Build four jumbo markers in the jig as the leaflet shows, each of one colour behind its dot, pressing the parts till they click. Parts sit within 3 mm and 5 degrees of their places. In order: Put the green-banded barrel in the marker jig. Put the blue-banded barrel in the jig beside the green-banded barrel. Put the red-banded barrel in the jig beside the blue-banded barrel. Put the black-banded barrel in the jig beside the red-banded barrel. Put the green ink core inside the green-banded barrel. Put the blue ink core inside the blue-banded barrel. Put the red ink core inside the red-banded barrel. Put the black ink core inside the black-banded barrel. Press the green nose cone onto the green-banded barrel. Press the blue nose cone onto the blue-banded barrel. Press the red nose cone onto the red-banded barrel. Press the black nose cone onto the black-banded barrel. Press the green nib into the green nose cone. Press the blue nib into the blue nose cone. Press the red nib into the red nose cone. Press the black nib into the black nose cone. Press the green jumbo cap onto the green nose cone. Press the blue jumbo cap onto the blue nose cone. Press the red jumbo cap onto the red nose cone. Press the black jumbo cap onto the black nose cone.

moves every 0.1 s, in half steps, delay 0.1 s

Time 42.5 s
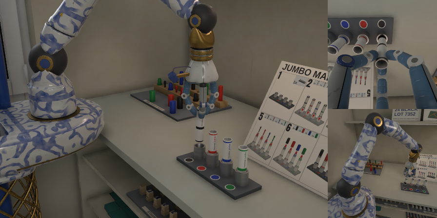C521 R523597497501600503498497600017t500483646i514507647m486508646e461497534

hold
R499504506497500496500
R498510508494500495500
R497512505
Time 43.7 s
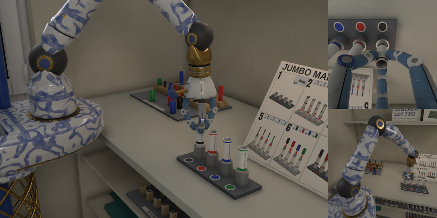C521 R523609498503600500497500600017t500483646i514507647m486508646e464500534

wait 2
R500502500
Rt500508496i490494495m510494495
R500500500t500503499i497498499m503498499
R500498500t500499500i501500500m499500500
Rt500499500i501501500m499501500
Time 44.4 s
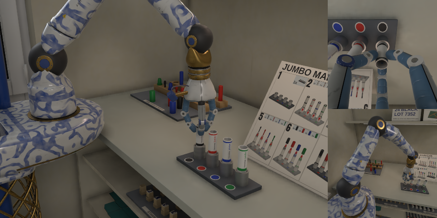C521 R523610498504600500497500600018t500482646i514508647m485508646e464500534

R500494500t500498500i501501500m499501500
R500478500t500498500i502501500m498501500
R499458502t500495500i506503500m495503500
R500442513t500494500i506504500m494503500
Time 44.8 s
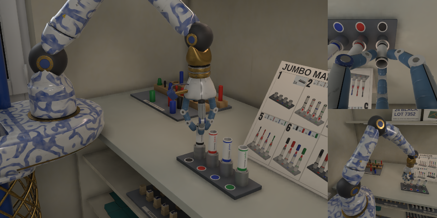C521 R523608498504600500498500600022t500480647i516509647m483509647e463499534

R505436531t500496500
R509444560
R513460584m499501500
R514478600e484494541
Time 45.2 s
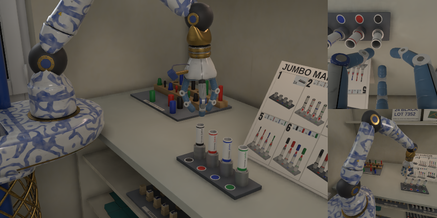C521 R524594507504600500498500600035t500474647i522512647m478512647e455494539

R515492607
R516502610
R516504608
R516504608501500503500
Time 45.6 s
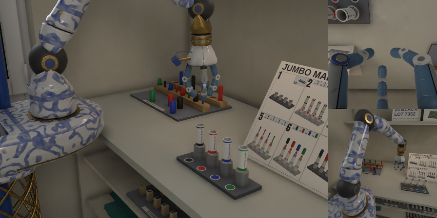C521 R528593527504600500498500600035t500474647i522513647m478513647e454494546

R516506610
R516506610
R516504610
R516504608
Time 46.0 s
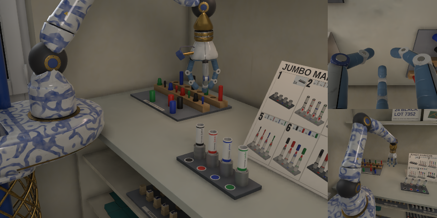C521 R532594553503600500498500600035t500474647i522513647m478513647e456498557

R516506608502500501500
R516506608e514530549
R516506608e514534549
R516504610503498499500e516536545
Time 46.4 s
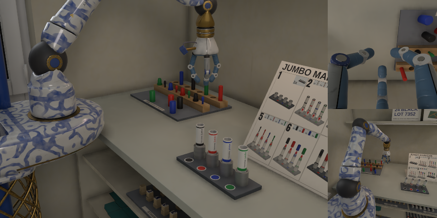C521 R536595576502600500498500600035t500474647i522513647m478513647e459504567

R515504607e518540545
R515504607502500501500
R516506608
R516510608
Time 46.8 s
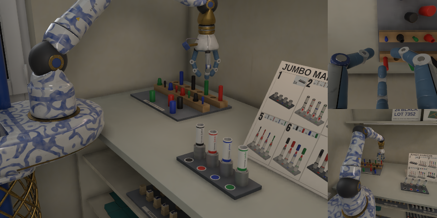C521 R540596600502600500497500600035t500474647i522513647m478513647e464515576

R515514605
R514526598
R514536585
R510540556
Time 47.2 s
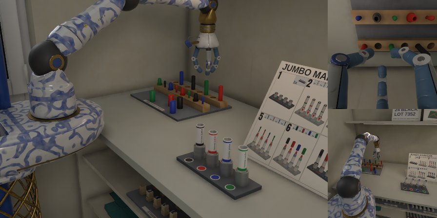C521 R543599619502600501497500600035t500474647i522513647m478513647e469527583

R507538528
R505524509
hold
hold
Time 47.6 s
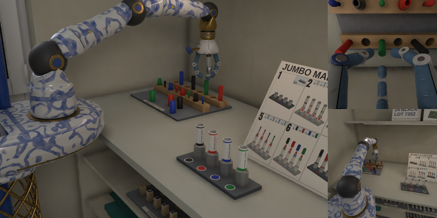C521 R544607628502600501498499600035t500474647i522513647m478513647e473538586

hold
R499512497t500505500i495497500m505498500
R497522496
R498524499t500505500i494497500m505497500
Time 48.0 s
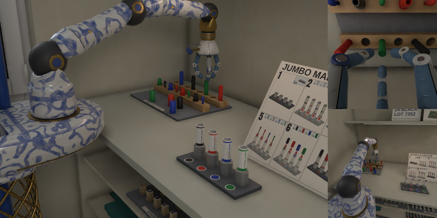C521 R544609627502600501497499600030t500477647i520511647m480512647e472537586

R500518500t500505500i494497500m505497500
R501512498t500505500i494497500m505497500
Rt500505500i494497499m505497500
Rt500505500i494496499m505497500
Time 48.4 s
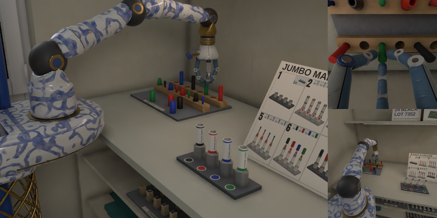C521 R544612627502600501497499600017t500483647i513508647m486509647e472538586

R500498500t500503500i497498500m505497500
Rt500504498i495497497m505497497
R500496500t500508495i489494493m510494493
R500478500t500511493i485491490m514492490
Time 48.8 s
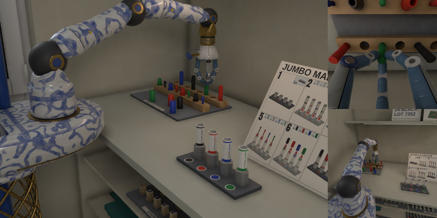C521 R544612627502600501497499600013t500485647i512507647m487508647e472538586

R499456497t500511494i486492491
R500436487t500510495m513492492
R500424473i487493492
R502428445
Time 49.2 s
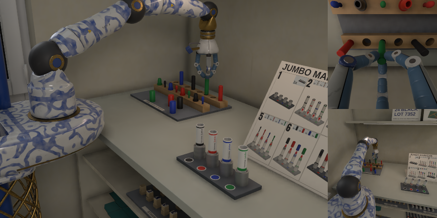C521 R544602625502600502498499600011t500486646i511506646m488507646e471532584

R502440419
R502456401e478430463
R501468392e479438461
R503478388e483446456
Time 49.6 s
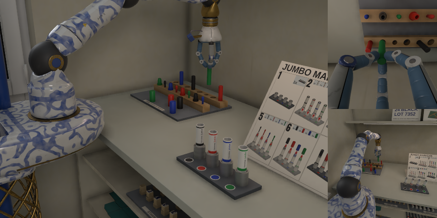C521 R544590608503600502498498600011t500486646i511506646m488507646e467517576

R504482386e489454455
R502484385499500502500e491462455
R503484388
R503484388
